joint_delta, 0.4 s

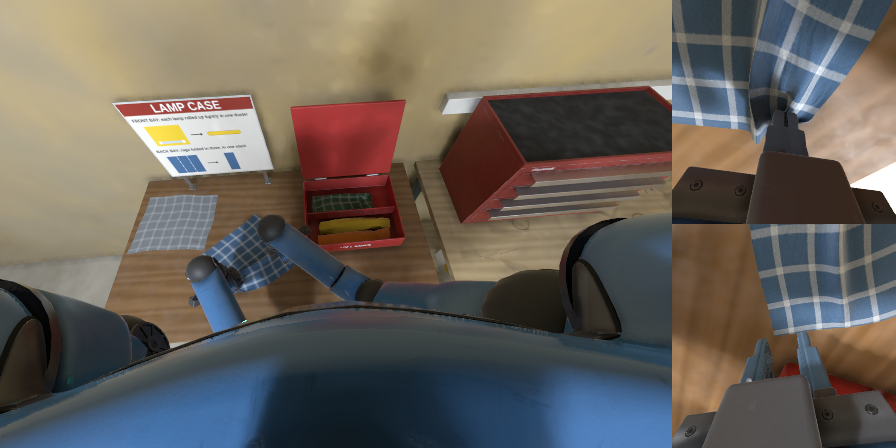R joints -51 17 88 0 -105 -71, 368 136 75, 0 -1 -100, 85 53 -1, 30. L joints 28 -18 117 0 -99 -83, 292 330 24, 0 0 -100, -82 -58 0, 2. Torso joints 748. Base. Head -6 63. Camera 93 -6 834, 45 -5 -89, -10 -99 0

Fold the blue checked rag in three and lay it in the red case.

R496496436503572519500 L500500500500500499499 B500500500
